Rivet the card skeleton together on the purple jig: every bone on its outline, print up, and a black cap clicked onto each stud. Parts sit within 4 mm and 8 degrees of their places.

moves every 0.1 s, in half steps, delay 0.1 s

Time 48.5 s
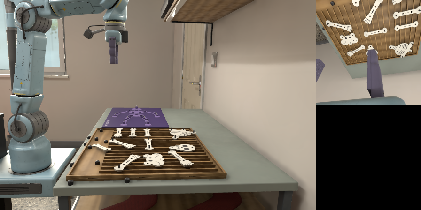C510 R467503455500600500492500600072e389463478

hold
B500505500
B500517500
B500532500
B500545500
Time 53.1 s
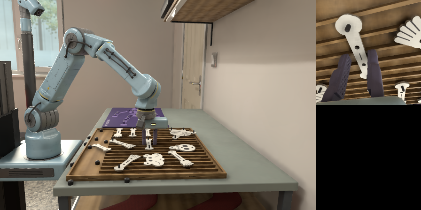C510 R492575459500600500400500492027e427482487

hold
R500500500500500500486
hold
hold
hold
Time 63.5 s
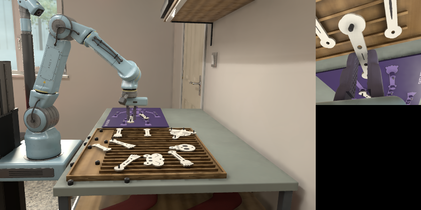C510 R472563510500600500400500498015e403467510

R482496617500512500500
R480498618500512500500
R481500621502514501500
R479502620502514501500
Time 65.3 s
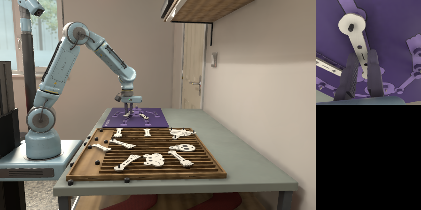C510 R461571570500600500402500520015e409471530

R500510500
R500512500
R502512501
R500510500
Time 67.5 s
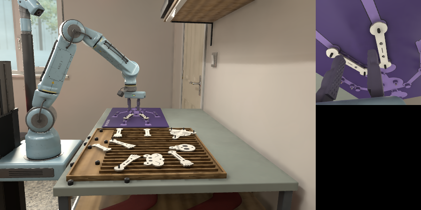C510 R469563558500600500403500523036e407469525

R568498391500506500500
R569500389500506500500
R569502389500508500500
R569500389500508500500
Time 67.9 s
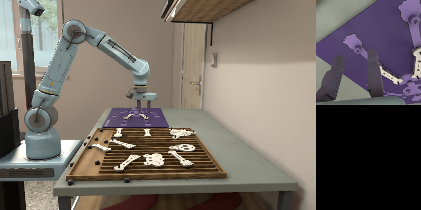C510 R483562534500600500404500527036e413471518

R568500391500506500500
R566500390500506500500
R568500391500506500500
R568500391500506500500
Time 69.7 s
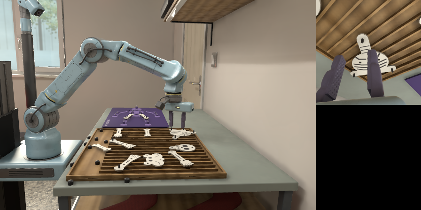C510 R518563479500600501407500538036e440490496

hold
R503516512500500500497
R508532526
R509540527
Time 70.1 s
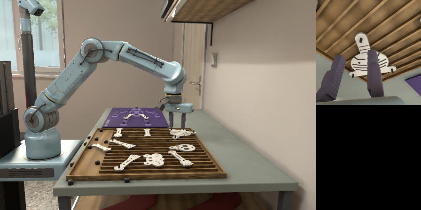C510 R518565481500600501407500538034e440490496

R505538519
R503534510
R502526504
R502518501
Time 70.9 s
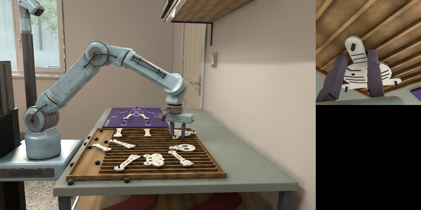C510 R519575485500600501407500538033e444493497

R500500500500500500485
hold
hold
hold
R500492500
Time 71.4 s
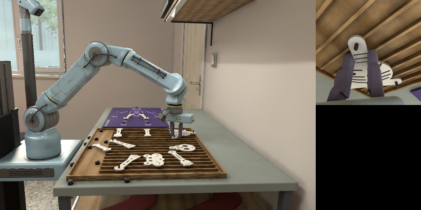C510 R519575485500600501407500538021e444493497

R499480502500500500496
R493464512500498500500
R486452532500496500500
R474450561500494500500
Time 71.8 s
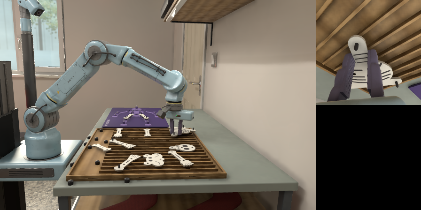C510 R519571486500600501407500537021e442492498

R461464588500490500500
R453478608500488500500e456458554
R448488614499488502500
R447496616499486502500
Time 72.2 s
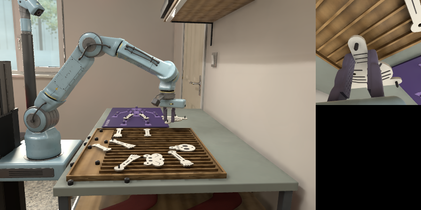C510 R511563503501600500405500531021e434483506

R450498612500486500500
R449500617502486501500
R447500616502486501500
R448500614500484500500
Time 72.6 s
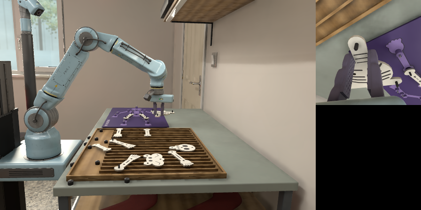C510 R500562528500600500402500521021e426477516

R450500612500484500500
R450500615500486500500
R450500615500486500500
R448500614500486500500
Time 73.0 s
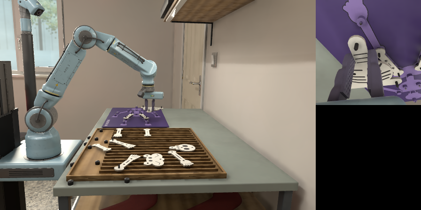C510 R488562553500600500400500510021e420475525

R448500614500486500500
R450502615500486500500
R451508614502488501500
R455516602502490501500
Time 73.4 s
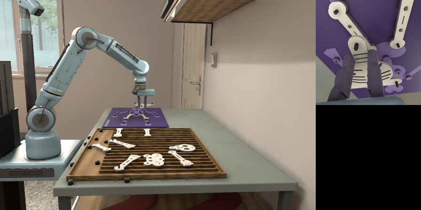C510 R477562578500600499400500499021e418475534

R463526582500492500500
R475530556501494498500
R487532530
R496524509500498500500
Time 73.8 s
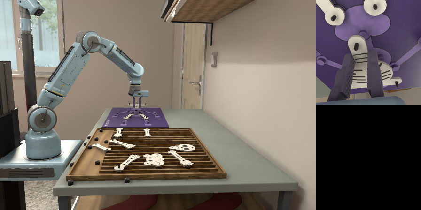C510 R469567596500600500400500493021e419478543

R499512502
R500502500
hold
hold
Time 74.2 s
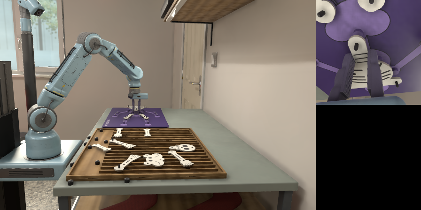C510 R468571597500600500400500492021e420480544

hold
hold
R501500498
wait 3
R500502500502498501500
R499508502503496500500
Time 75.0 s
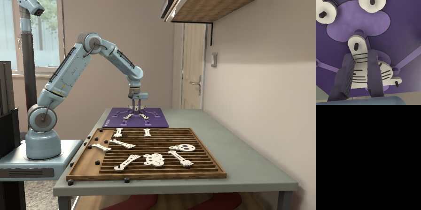C510 R468571597500600500400500492021e420479544

R499512502
R499512502500498500500
R500510500
R500510500
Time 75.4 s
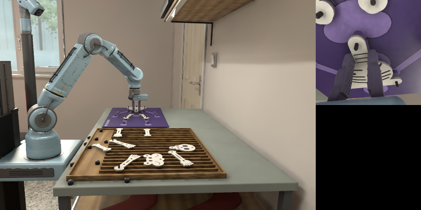C510 R468573597500600501401500490021e421480544

R498512499
hold
R500504500
hold
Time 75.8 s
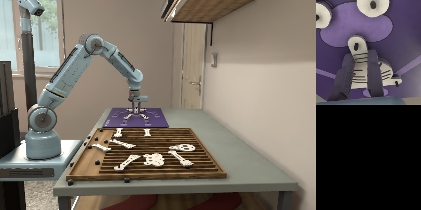C510 R468575597500600501401500490021e421480544

hold
R500500500500500500514
hold
hold
hold
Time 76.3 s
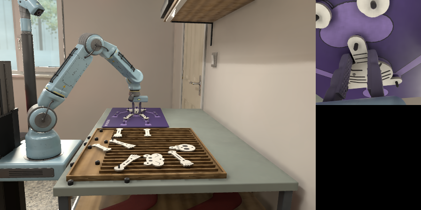C510 R468575597500600501401500490031e422481544

hold
R498498499
R497492500
R497480500
R499466494500504500500
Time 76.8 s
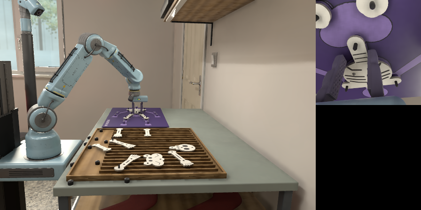C510 R468574597500600501401500490035e421480544

R499454472500514500500
R501452443500528500500
R500462407500544500500
R500476384500554500500
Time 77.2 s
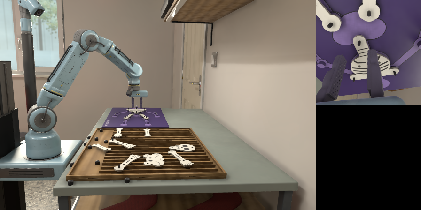C510 R468565591500600501400500501035e416476539

R500488372500560500500
R500496372499564502500
R500500372499568502500
R500500374500568500500
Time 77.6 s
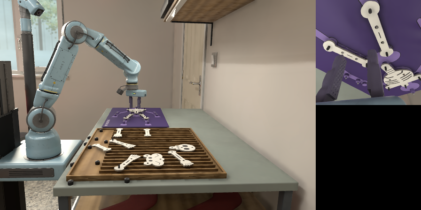C510 R468562564500600501410500544035e407469528

R499500376500568500500
R501500377500568500500
R501500377499568502500
R502500376499568502500
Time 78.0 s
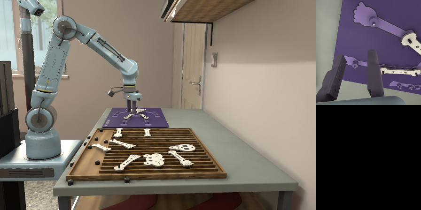C510 R468562537501600501443500582035e400467520

R502500376500568500500
R500502374500570500500
R501500373499568502500
R501500373499566502500
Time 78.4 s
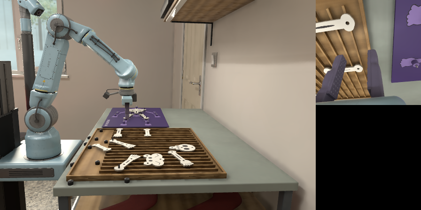C510 R468562510501600501492499600035e399466515

R501500373500564500500
R499500373500560500500
R501500380498554499500
R500500397498544499500
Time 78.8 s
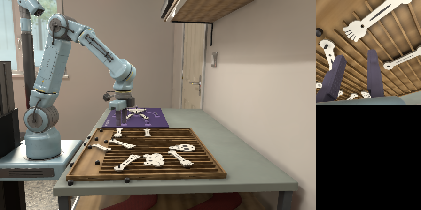C510 R469562482500600501539499592035e404467509

R499504422499530502500
R500506450499518502500e524510491
R501504478
hold
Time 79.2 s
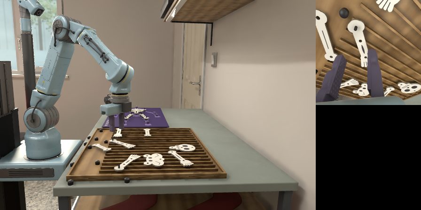C510 R469563465500600500561500579035e410470504

hold
hold
hold
R510514493500500500494
R521530486
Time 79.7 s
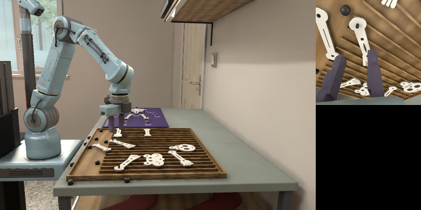C510 R469563464500600500561500579035e410470504

R522540484
R513538490
R508532493
R502526497
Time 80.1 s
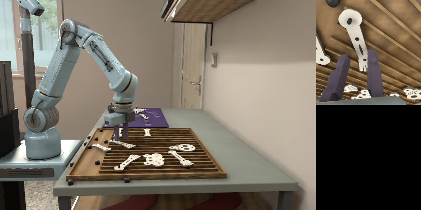C510 R473571461500600500561500579029e417474502

R500518500
R502510501
R502504501
R500502500
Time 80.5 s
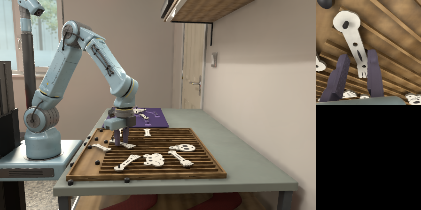C510 R473574461500600500561500579029e420475501

hold
hold
R500500500500500500486
hold
hold
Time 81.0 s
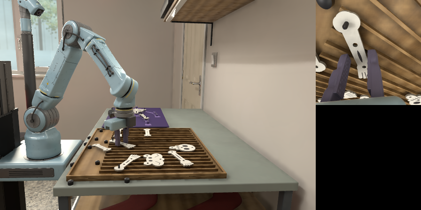C510 R473575461500600500561500579023e420475501

hold
R500498500500500500496
R500484500
R502468507
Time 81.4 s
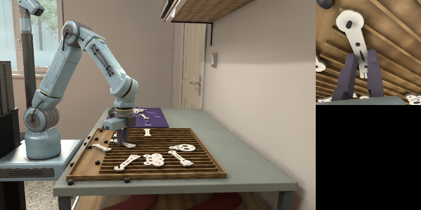C510 R473574461500600500561500579017e420475501

R507454530500504500500
R512448560500508500500
R520458593500512500500
R527474616502516501500
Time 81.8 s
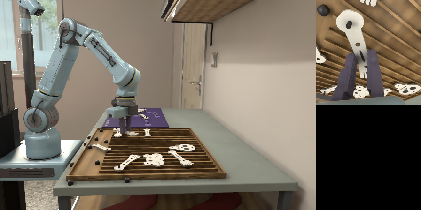C510 R475564470500600499564500577017e415472505

R530488629502518501500
R531494631500520500500
R531498631500520500500
R531500631502520501500
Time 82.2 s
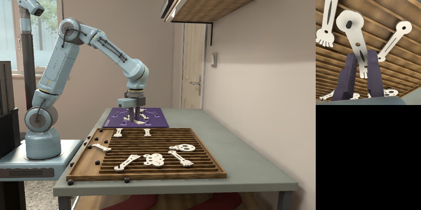C510 R481562498500600499574501567017e412470515

R529502630501520498500
R531502631501522498500
R532500630500522500500
R531500631502522501500
